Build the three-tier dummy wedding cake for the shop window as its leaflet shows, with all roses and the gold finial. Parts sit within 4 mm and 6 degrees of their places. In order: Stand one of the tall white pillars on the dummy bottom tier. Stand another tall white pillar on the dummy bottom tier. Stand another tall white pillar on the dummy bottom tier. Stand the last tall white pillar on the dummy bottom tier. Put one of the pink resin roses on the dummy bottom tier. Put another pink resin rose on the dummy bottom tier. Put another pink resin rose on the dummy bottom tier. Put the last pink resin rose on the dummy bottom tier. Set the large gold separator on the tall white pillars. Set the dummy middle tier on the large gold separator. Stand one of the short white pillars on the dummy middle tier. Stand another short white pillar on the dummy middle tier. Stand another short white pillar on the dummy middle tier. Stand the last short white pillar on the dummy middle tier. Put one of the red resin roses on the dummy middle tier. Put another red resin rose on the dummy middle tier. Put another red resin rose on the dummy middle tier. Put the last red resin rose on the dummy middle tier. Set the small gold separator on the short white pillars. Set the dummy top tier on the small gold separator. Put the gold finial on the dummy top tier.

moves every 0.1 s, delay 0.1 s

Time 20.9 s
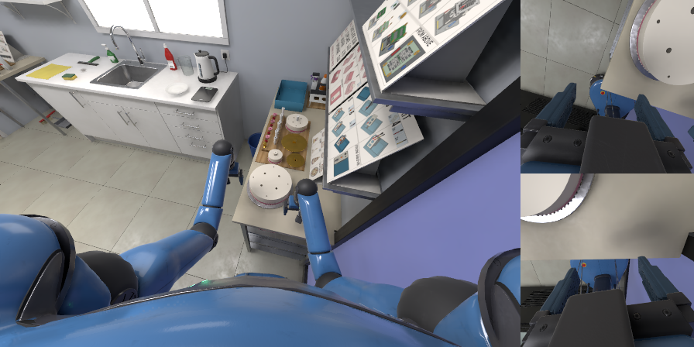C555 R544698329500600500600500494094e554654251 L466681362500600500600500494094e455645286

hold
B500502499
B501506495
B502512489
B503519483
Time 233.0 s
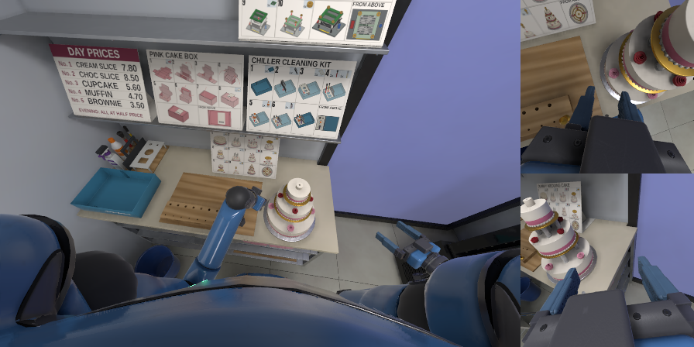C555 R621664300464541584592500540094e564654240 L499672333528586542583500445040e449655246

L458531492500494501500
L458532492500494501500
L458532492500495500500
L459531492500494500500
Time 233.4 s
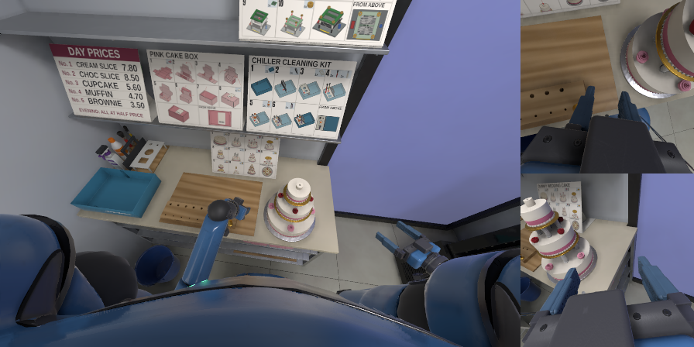C555 R621664300464541584592499540094e565654240 L480687330524587544588500452040e444653231

L460533493500493501500
L465535494500494501500
L475536495
L485533497
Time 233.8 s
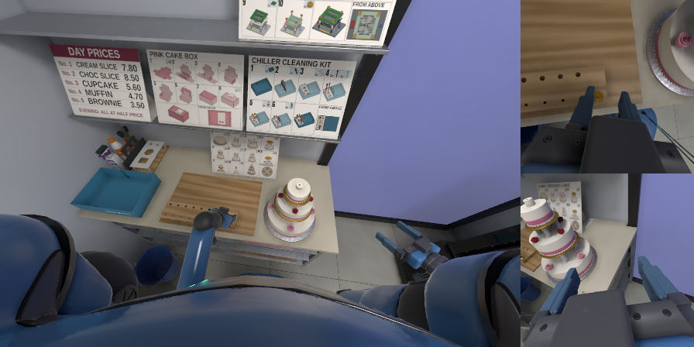C555 R621664300464541584592499540094e564654240 L464702327521587545591500459040e446651221

L493524499
L498513500
L500505500
hold
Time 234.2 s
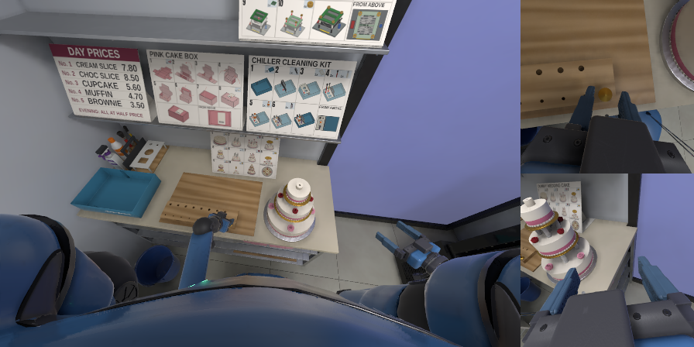C555 R621664300464541584592499540094e564654240 L461711326520587546591500459040e448651220

hold
L500505500
L500513501
L500521501
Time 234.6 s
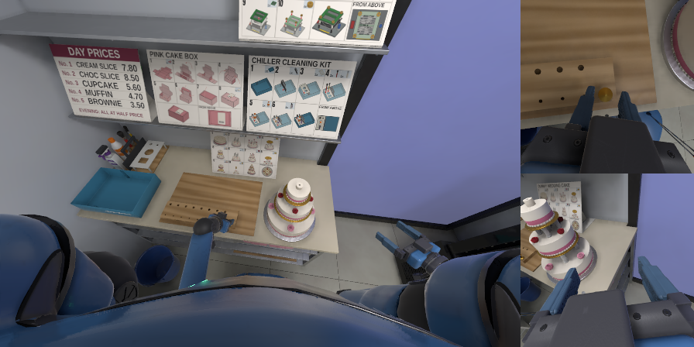C555 R621664300464541584592499540094e564654240 L461712326520587546591500459040e448651220

L500525500
L500522499
L499515499
L499508500
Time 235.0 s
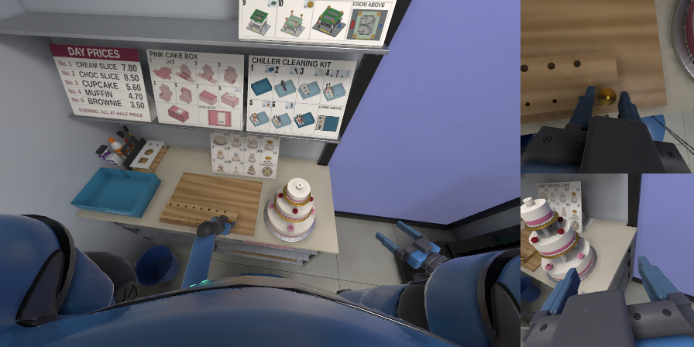C555 R621664300464541584592499540094e564654240 L462722326520587546591500459040e448651222

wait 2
L500499500500500500460
hold
L500500500
hold
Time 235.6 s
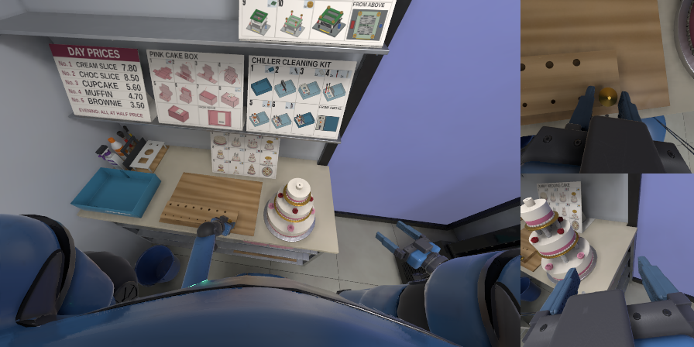C555 R621664300464541584592499540094e564654240 L461723326520587546591500459040e448651222

hold
hold
hold
hold
L500494500
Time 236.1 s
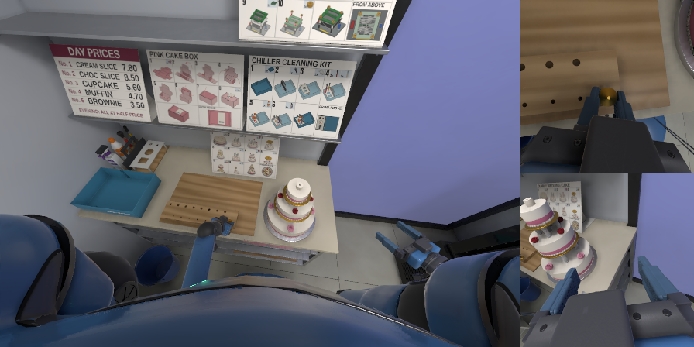C555 R621664300464541584592499540094e564654240 L461724326520587546591500459026e448651222

L500486500
L502474500
L505464500
L513458502500502500500
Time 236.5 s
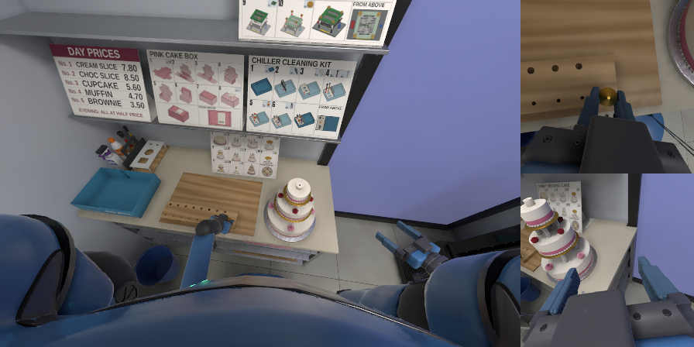C555 R621664300464541584592499540094e564654240 L462715326520587546591500459026e448651221

L522456504500503500500
L531459506500504500500
L536462507500505500500
L538464508500505499500
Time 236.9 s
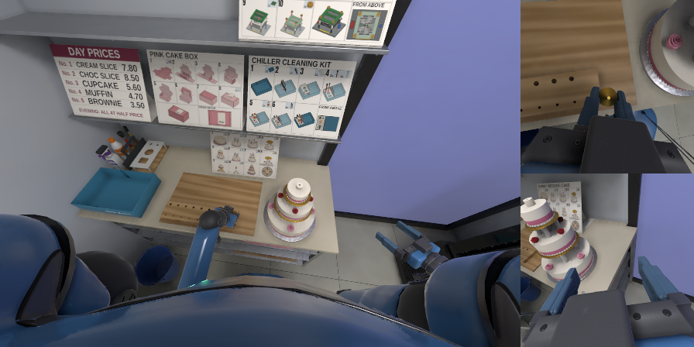C555 R621664300464540584592499540094e564654240 L473697328522587545589501455026e445651223

L538464508500505499500
L539464508500505499500
L539464507499505500500
L538464507499506500500
